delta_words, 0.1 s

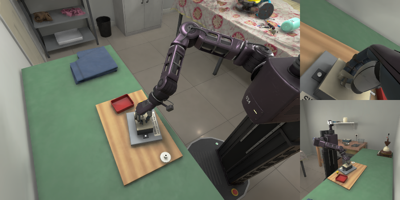R -11 643 401, 1 99 -14, -98 -2 -21, 7, tips 13 30 104, 20 50 105, 5 50 105, -8 34 52, -18 33 47. Camera 738, 2 77 63, 100 -3 0

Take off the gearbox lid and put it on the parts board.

R right 1 up 13 close 7t502519492i498489496m500490495r500500498l501501498
